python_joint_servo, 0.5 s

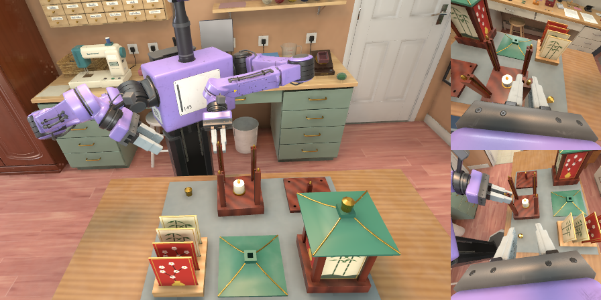R joints 153 92 55 119 100 93 -61, 401 -274 286, 27 65 -71, 92 -39 0, 40. L joints 99 21 89 127 18 92 57, 415 -87 193, 71 -39 -58, -48 -87 0, 17. Torso joints 740. Base. Camera 1050 -403 733, -70 37 -61, 51 86 -7
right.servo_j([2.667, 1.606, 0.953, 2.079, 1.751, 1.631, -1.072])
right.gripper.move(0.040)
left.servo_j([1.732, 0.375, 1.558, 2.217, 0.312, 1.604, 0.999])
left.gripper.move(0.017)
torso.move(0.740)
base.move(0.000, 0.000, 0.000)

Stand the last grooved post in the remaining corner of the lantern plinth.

left.servo_j([1.699, 0.371, 1.503, 2.227, 0.246, 1.587, 1.043])
left.gripper.move(0.000)
